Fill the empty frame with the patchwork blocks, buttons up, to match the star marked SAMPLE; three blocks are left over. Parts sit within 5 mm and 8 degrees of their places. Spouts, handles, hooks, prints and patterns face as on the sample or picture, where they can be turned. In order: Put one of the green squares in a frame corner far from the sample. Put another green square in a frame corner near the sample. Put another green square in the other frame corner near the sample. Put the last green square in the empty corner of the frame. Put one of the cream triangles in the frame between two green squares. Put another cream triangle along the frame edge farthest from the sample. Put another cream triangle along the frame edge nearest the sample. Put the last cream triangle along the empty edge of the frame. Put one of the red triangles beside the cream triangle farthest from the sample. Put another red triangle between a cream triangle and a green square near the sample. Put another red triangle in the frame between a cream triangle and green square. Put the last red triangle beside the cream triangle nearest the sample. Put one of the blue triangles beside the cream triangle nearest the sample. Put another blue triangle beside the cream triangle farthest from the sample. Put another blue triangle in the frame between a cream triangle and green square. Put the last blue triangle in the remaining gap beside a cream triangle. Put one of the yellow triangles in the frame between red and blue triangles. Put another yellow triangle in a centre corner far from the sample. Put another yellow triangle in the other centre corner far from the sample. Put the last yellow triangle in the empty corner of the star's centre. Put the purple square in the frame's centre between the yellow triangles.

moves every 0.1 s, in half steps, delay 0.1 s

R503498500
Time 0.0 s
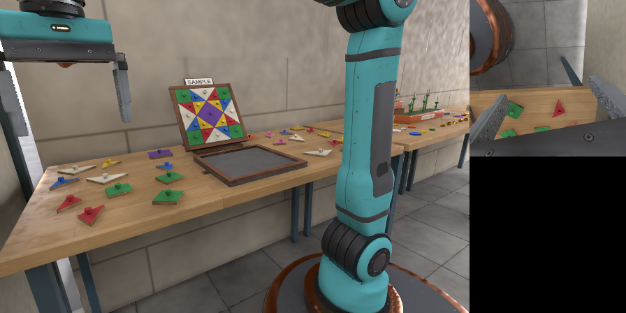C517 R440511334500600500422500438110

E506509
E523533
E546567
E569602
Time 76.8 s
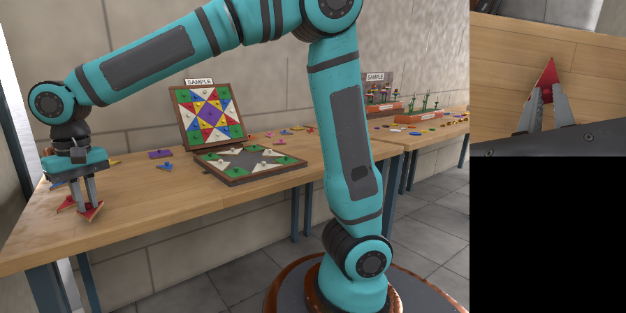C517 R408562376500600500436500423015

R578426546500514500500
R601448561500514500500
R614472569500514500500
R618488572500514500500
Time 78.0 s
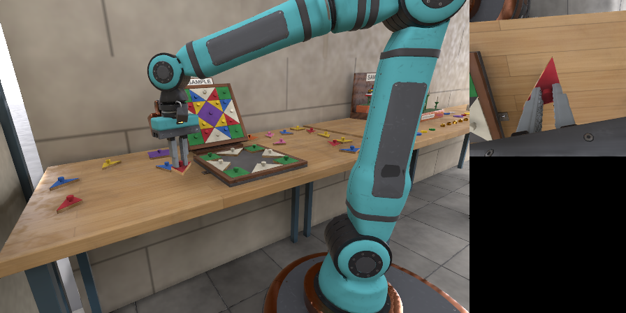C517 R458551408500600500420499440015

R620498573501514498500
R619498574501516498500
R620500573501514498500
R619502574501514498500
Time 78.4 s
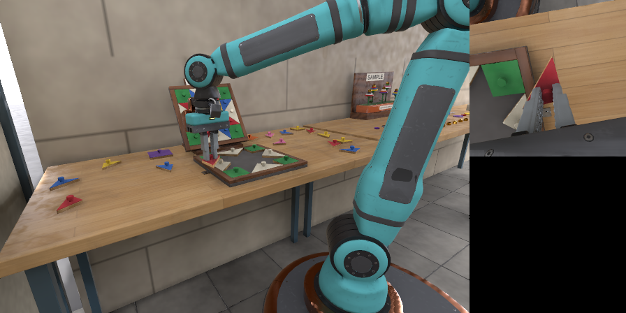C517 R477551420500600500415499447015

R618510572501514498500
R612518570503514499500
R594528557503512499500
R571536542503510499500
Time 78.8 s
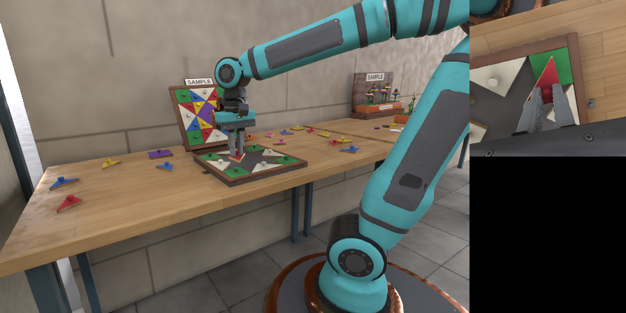C517 R496553431500600499411499454015

R541528525
hold
hold
hold
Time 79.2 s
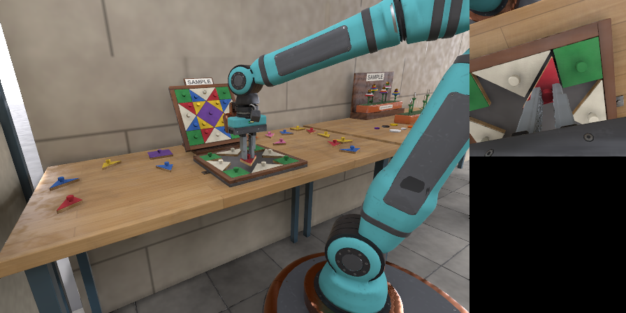C517 R503557436500600500410500457015

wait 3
R500500500
hold
hold
R501508498
R501518498
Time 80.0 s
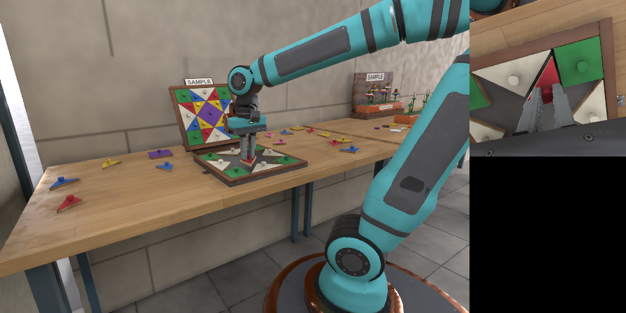C517 R503557436500600500410500457015

R501526498
R501528498
R500524496
R502520492
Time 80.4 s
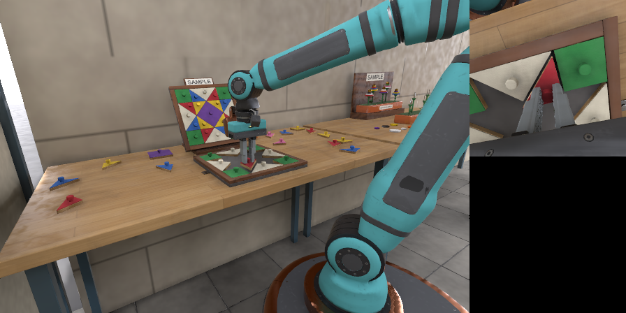C517 R503560436500600500410500457015

R502514492
R501508494
hold
hold
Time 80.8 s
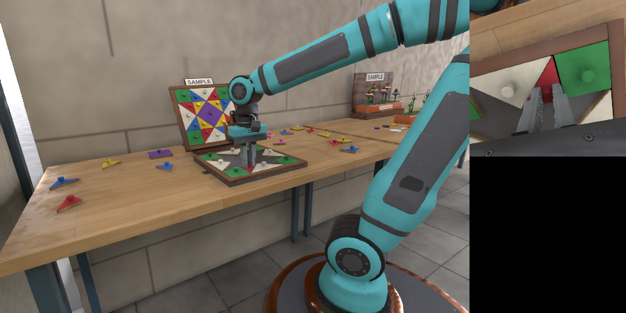C517 R503564435500600500410500457015

hold
R501500498500500500510
hold
hold
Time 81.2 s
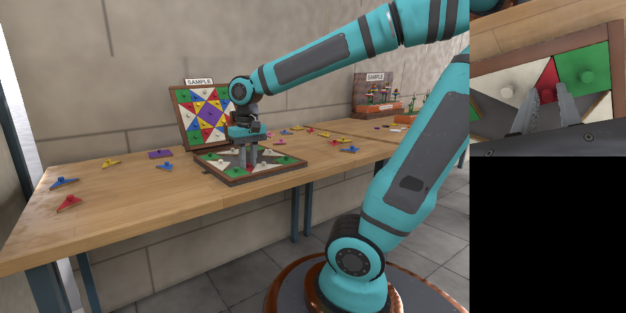C517 R503564435500600500410500457025

hold
R503484499
R503460499
R486438493
R457426484
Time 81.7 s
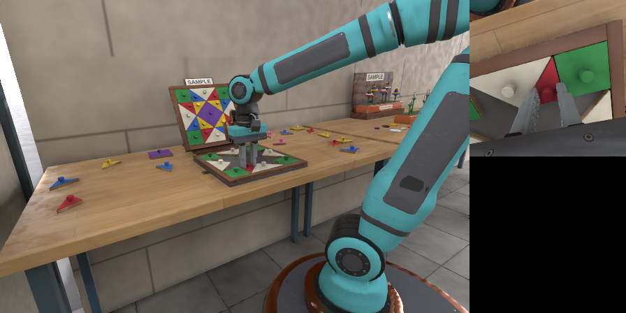C517 R503563435500600500410500457025

R423434472500500500511
R394452463
R378474457
R369488453
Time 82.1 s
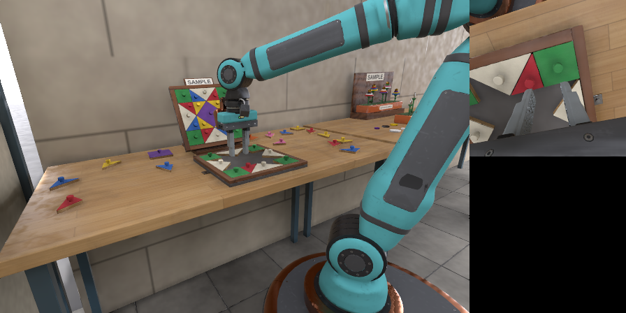C517 R493552431500600501410500457036

R368496452
R368500452
R369500450
R368500450
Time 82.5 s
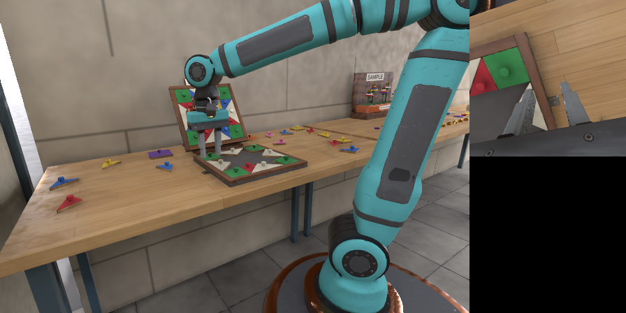C517 R472551424501600501410501457036

R368500451
R368500452
R369500453499498502500
R369498453
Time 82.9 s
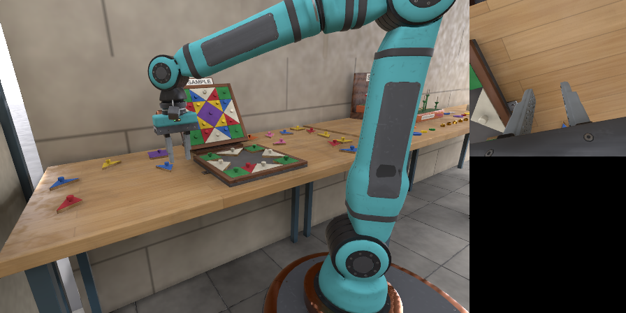C517 R450551416501600501410501457036

R370498453
R369498454
R369498454
R369498454
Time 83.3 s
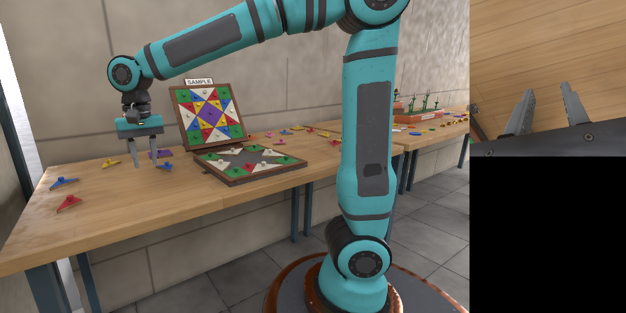C517 R429551409501600501410501456036

R372500453
R372502453
R373512454
R377528455
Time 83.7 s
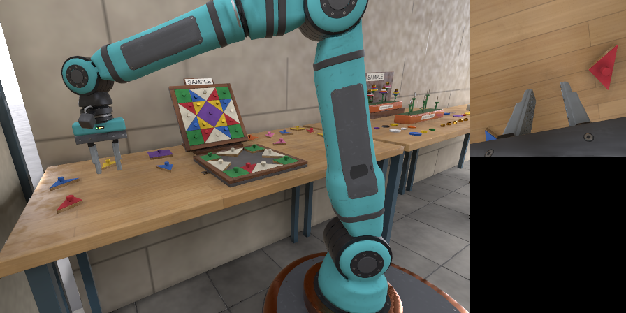C517 R407551401500600501410501456036

R394544462
R422554473
R455546482
R479528492
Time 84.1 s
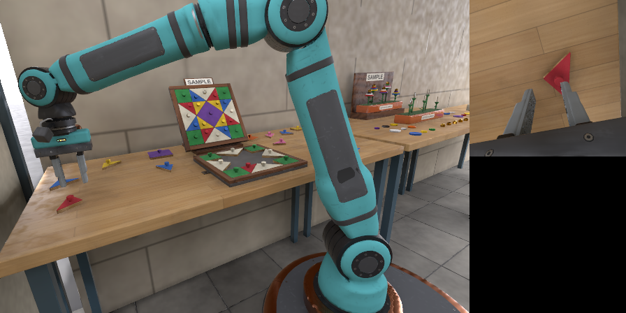C517 R389557395501600501410501456036

hold
hold
hold
hold
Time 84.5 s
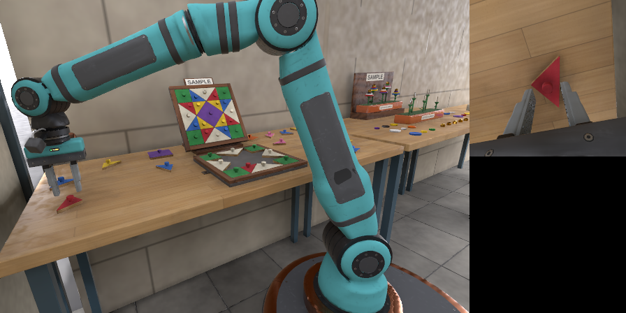C517 R386561394500600500410500456036

hold
hold
R504496500
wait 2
R504512502
R503526504
R503532504
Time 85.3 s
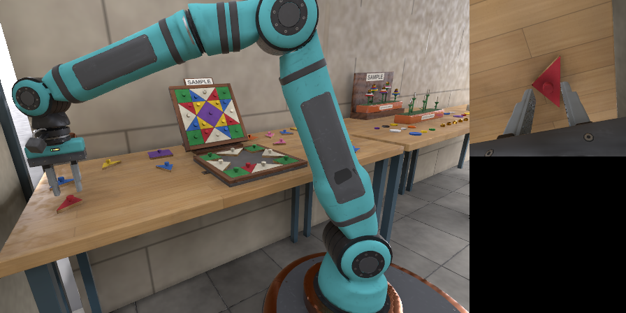C517 R386561394500600500410500456036

R502524501
R503512499
hold
hold
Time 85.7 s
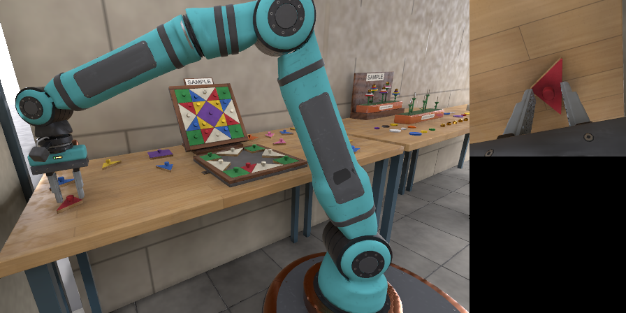C517 R386566394500600500410500456036

R503498499500498500476
hold
hold
hold
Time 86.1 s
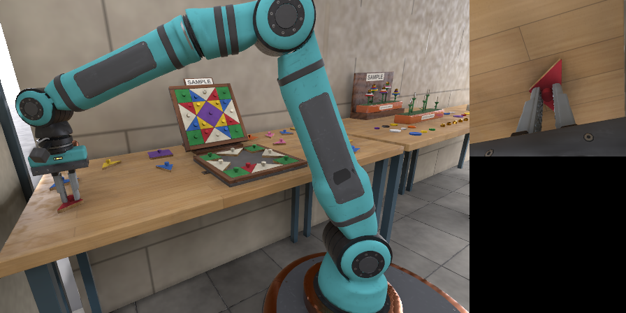C517 R386567394500600500410500456015

R502492501
R502472501500498500500
R505446503500494500500
R526422515499486502500
R549412532499476502500
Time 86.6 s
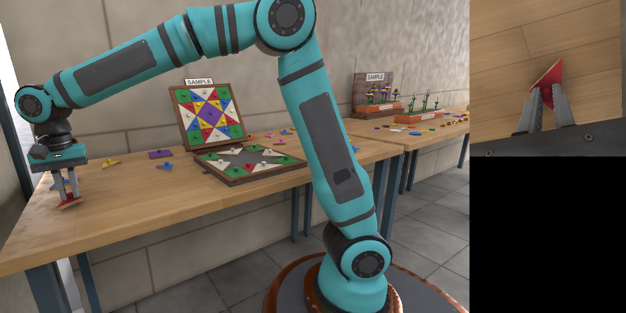C517 R386564394500600500411501454015

R578426553500470500500
R598448566500468500500
R612474574500468500500
R616488578500466500500
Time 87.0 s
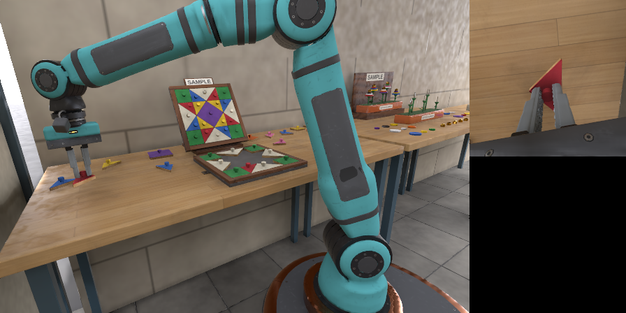C517 R396552401500600500418500442015

R618494579500466500500
R618498580501466498500
R619498580501466499500
R619498580501466499500
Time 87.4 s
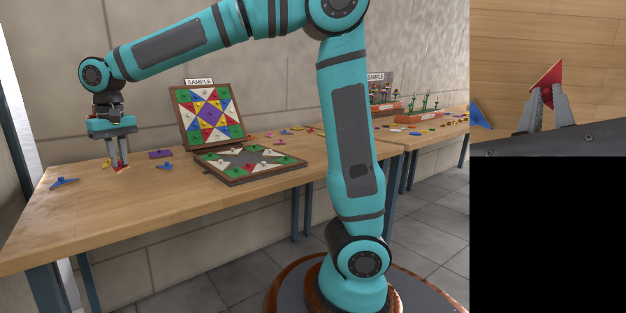C517 R415551414500600500431499428015

R618496580500466500500
R617496581500468500500
R618496580500468500500
R619498581502468499500
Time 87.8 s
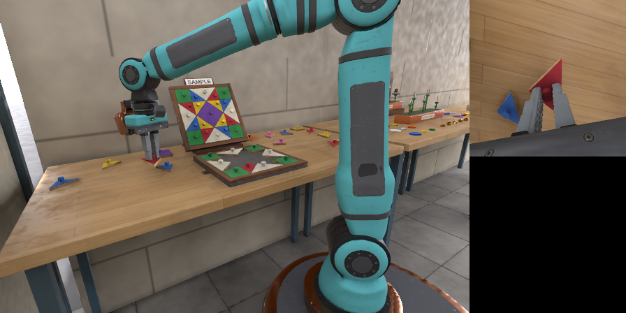C517 R433551427500600499446499416015

R618498579502466499500
R619498580502466499500
R619498579502466499500
R619502579502466499500
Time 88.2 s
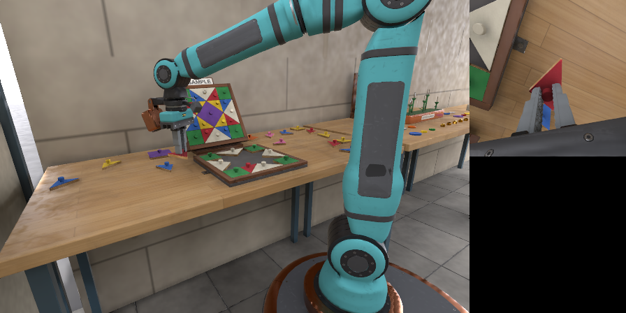C517 R452551440500600500462500407015

R616508578502468499500
R610518576500468500500
R592530564500472500500
R569536547502476500500
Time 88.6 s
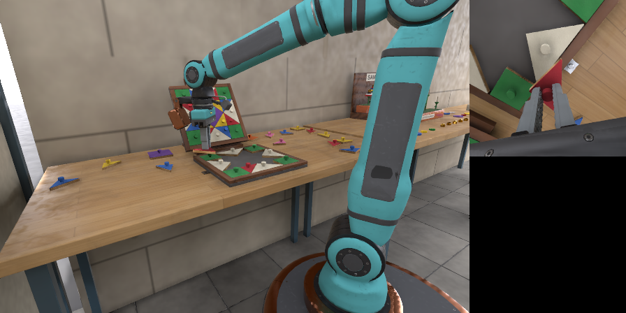C517 R471552453500600500480500402015

R541528528502484500500
R520516514
hold
hold
